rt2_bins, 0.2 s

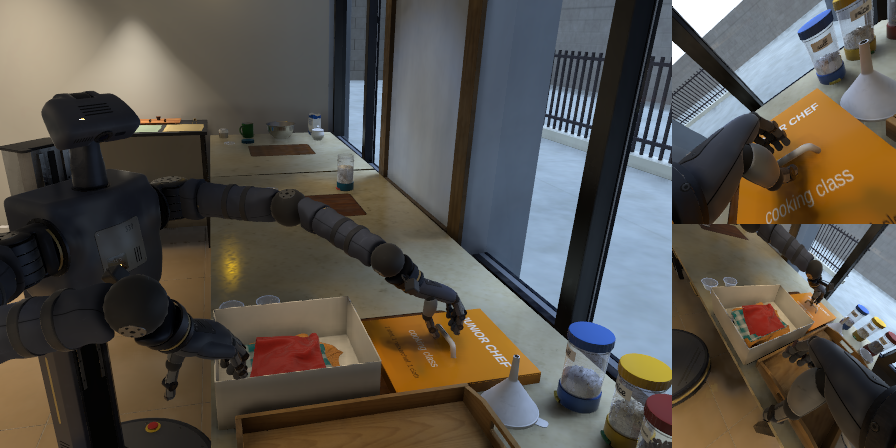R 552 -268 207, -20 7 -98, 34 94 -1, 83, tips 15 -2 125, 21 96 125, 4 96 125, -13 96 122, -28 96 107. L 819 248 70, 19 3 -98, -80 -58 -18, 31, tips 15 -24 124, 21 -70 126, 4 -70 125, -13 -70 122, -28 -72 109. Base. Camera 1010 -778 707, -39 85 -35, 91 42 1

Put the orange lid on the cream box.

0 128 128 128 128 128 128 34 128 128 128 128 128 128 128 128 128 128 128 128 128 128 128 128 128 127 128 128 128 172 128 128 128 128 128 128 128 128 128 128 128 128 128 128 128 128 128 128
